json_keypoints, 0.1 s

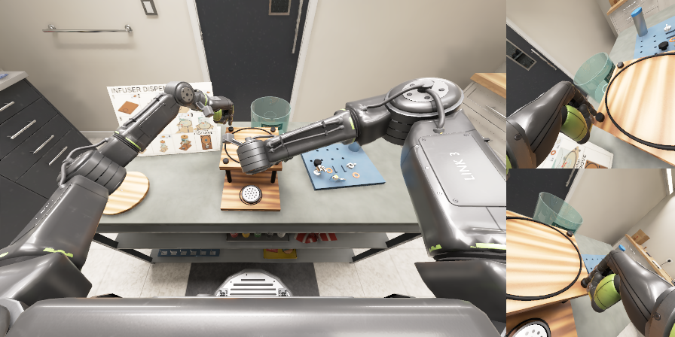R 479 -74 162, 23 -13 -96, 77 -58 26, 0, tips 21 44 80, 17 51 125, 7 43 74, -10 40 66, -22 39 60. L 659 98 181, 16 -16 -97, -67 71 -23, 0, tips 21 -44 80, 17 -48 125, 6 -44 75, -10 -40 66, -22 -39 60. Base. Head 0 52. Camera 95 2 597, 62 0 -78, 0 -100 0
{"right": {"points": [451.7, -58.4, 278.0, 471.5, -68.4, 159.7, 486.9, -80.0, 164.9], "thumb": [21.0, 44.1, 80.2], "index": [16.6, 51.5, 125.5], "middle": [6.6, 43.2, 74.3], "ring": [-10.2, 40.2, 66.3], "little": [-22.4, 38.6, 59.5]}, "left": {"points": [639.8, 117.1, 298.0, 652.2, 104.9, 178.8, 665.5, 90.7, 183.4], "thumb": [20.9, -43.9, 80.3], "index": [17.3, -48.3, 124.6], "middle": [6.1, -43.7, 74.7], "ring": [-10.0, -40.0, 66.1], "little": [-22.2, -38.6, 59.5]}, "base": [0.0, 0.0, 0.000], "head": [0.001, 0.899]}

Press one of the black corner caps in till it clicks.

{"right": {"points": [452.8, -60.4, 256.6, 466.7, -70.0, 137.4, 482.4, -81.6, 141.9], "thumb": [21.0, 43.7, 80.7], "index": [17.7, 43.0, 122.4], "middle": [6.6, 42.8, 74.8], "ring": [-10.1, 40.1, 67.1], "little": [-21.7, 38.2, 59.9]}, "left": {"points": [641.2, 116.8, 297.5, 653.3, 104.6, 178.3, 666.7, 90.4, 182.8], "thumb": [20.8, -43.8, 80.1], "index": [17.6, -48.5, 124.8], "middle": [6.0, -42.9, 74.6], "ring": [-10.0, -40.0, 66.5], "little": [-22.2, -38.6, 60.1]}, "base": [0.0, -0.2, 0.000], "head": [0.000, 0.898]}
